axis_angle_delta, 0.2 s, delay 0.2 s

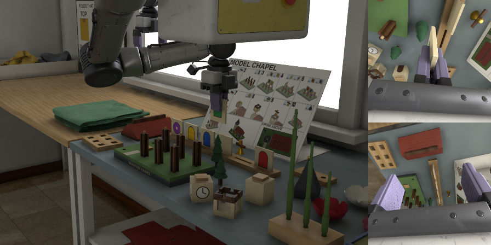R 640 -200 308, 0 0 -100, 0 -100 0, 94. L 195 -136 177, 1 0 -100, 0 -100 0, 5. Base. Camera -730 705 459, 76 -59 -26, -61 -79 1

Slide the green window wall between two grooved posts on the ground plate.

right position: 0.0 0.1 0.1
left position: 6.4 6.9 0.6; rotation: 0.40 0.55 -0.73 0.7; gripper: 0.0
base: 0.0 0.0 0.0
